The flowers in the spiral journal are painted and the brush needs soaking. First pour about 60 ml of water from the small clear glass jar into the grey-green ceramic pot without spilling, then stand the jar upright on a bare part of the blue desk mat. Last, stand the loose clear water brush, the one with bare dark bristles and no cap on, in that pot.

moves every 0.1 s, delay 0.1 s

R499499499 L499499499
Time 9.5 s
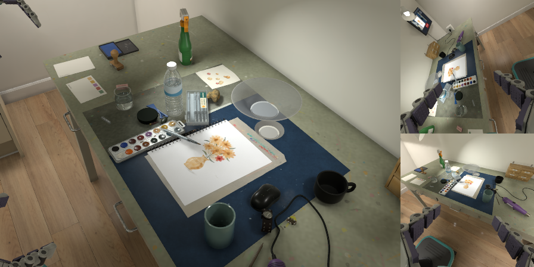C543 R428632337545556569576516437116e331534332 L383622465566561456427538443116e299534412

R499501499e501503500 L499501499
R499508499e501509500 L499508499e500509501
R499517500e502517499 L499517499e501518501
R499527500e505523497 L499526500e502524503
R499531500e508526496 L499531500e502528504
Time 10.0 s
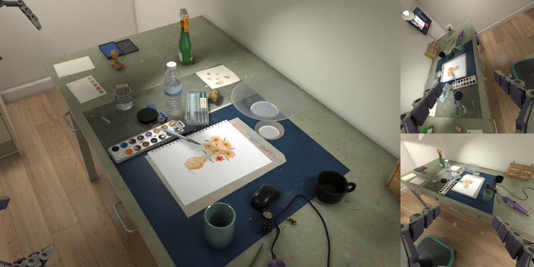C543 R428634337545556569576516437116e331536332 L383624465566561456427538443116e300536412

R499530499e505527497 L499530500e501529503
R499528499e502528499 L499528499e501528501
R499525499e499528501 L499524499e500528499
R499519499e493528504 L499518499e498526496
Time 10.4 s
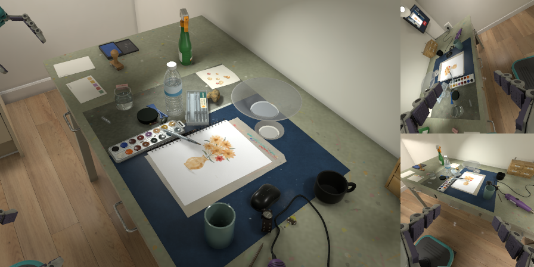C543 R428644337545556569576516437116e333545331 L383634465566561456427538443116e300545413

hold
hold
L499500499
hold
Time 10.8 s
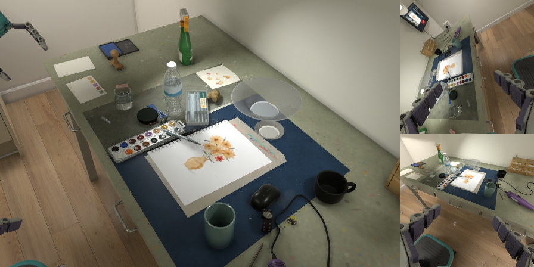C543 R428649337545556569576516437116e331552332 L383639465566561456427538443116e299552412

hold
hold
R499501507500500500488
R500503516
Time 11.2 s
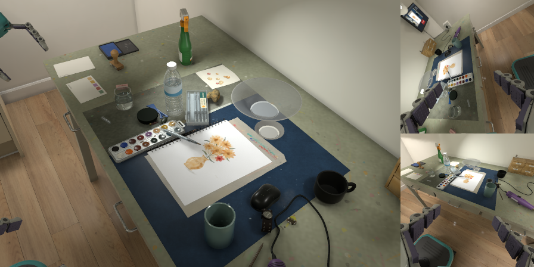C543 R428649337545556569576516437116e331552332 L383639465566561456427538443116e299552412

R500507531500499500500
R500510544500498500500
R500513556500497499500
R499515564499496499500
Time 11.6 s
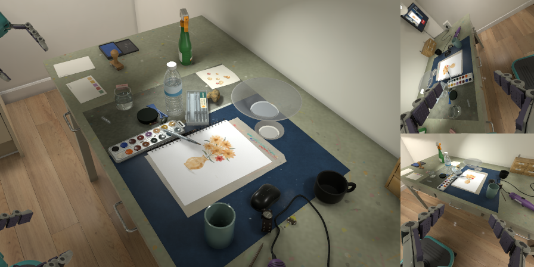C543 R429652345545557569576516438104e330552331 L383639465566561456427538443116e299552412

R499516568499495499500
R499516569499494499500
R500516570500493499500
R500516570500492499500
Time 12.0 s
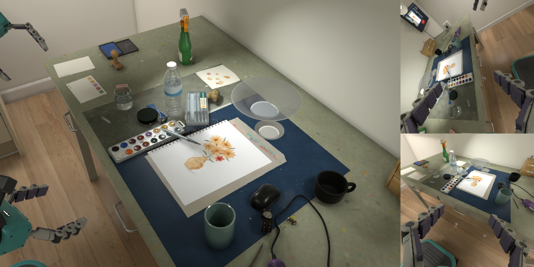C543 R429657366542557571579515441104e334551327 L383639465566561456427538443116e299552412

R500516571499491499500
R499516571499491499500
R499516571499490499500
R499517571499489499500
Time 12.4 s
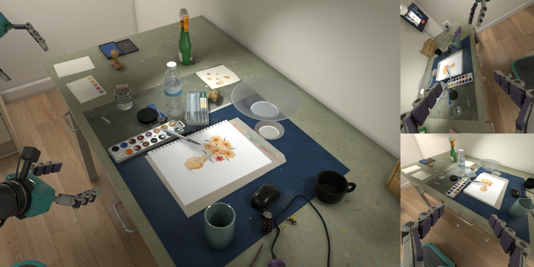C543 R430663388536558573584513448104e349551328 L383639465566561456427538443116e299552412

R500517571499489499500
R500517571498488499500
R500517571498488498500
R500516571498487498500
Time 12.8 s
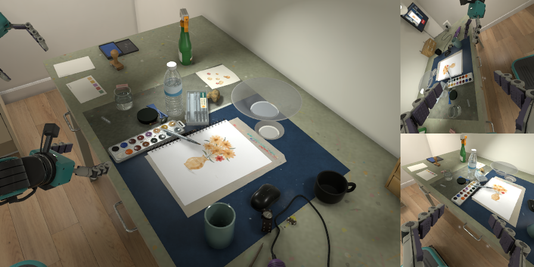C543 R430668411529559576590511457104e363554337 L383639465566561456427538443116e299552411

R500517571499487498500
R500517571499487499500
R501517571498487498500
R501517571498486498500
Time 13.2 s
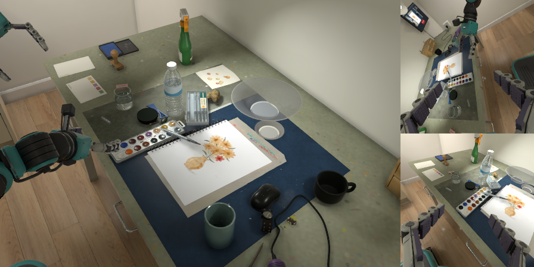C543 R430674433519560578595509470104e373560350 L383639465566561456427538443116e299552411

R501517571498486498500
R501517571499485498500
R502517571499485498500
R502516570499485498500
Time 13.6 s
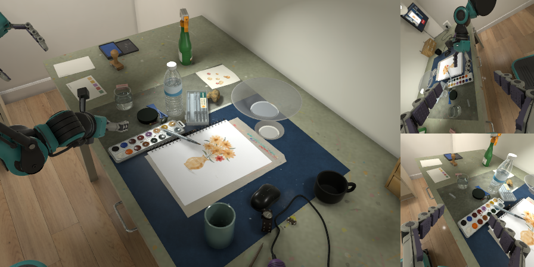C543 R431680456509562578599506484104e379568362 L383639465566561456427538443116e299552411

R502517570499485497500
R502517569498484497500
R503516566499484497500
R503515560499484497500
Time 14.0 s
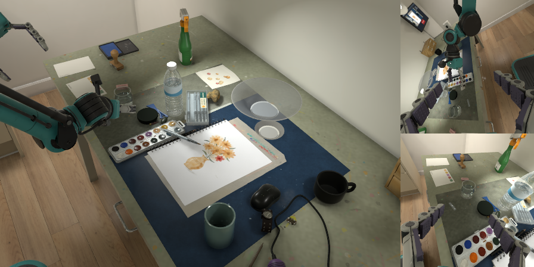C543 R432686479497563578600503501104e384579374 L383639465566561456427538443116e299552411

R504512547499487497500
R503508534500490498500
R502504520500494499500
hold
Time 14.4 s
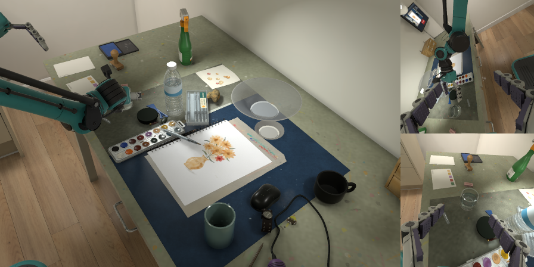C543 R433691496487564575599501516104e388591383 L383639466566561456427538443116e299552411

hold
hold
hold
hold
hold
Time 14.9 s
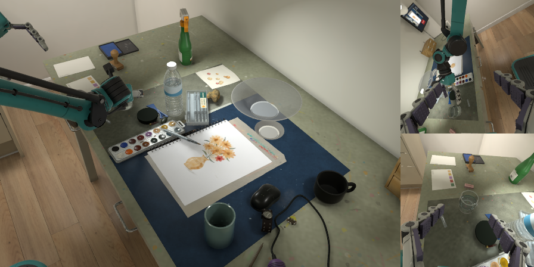C543 R433691498485564575598500519104e389593385 L383639465566561456427538443116e299552411

R500497498
R500496498
hold
R500497498
hold
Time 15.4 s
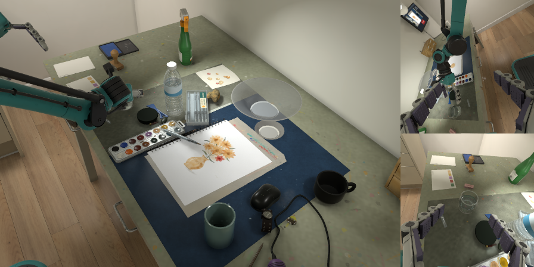C543 R433691498485564575598500519104e389593384 L383639465566561456427538443116e299552411

hold
R499502503
R499507509
R498515518
R497522526
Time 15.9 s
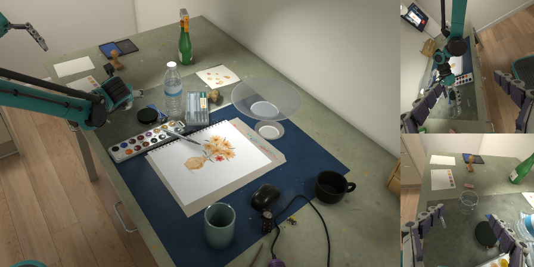C543 R433692500485564575598500519104e389594385 L383639465566561456427538443116e299552411

R496525530
R495525531
R495523527
R494520524
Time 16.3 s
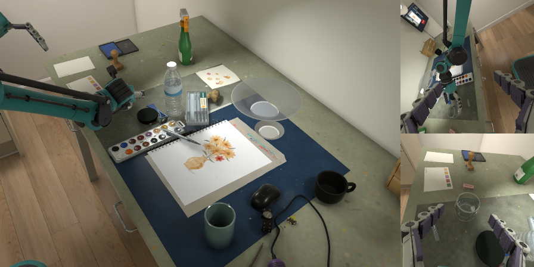C543 R432701509485564575598500519104e390603391 L383639465566561456427538443116e299552411

R495515519
R497511515
R498506509
hold
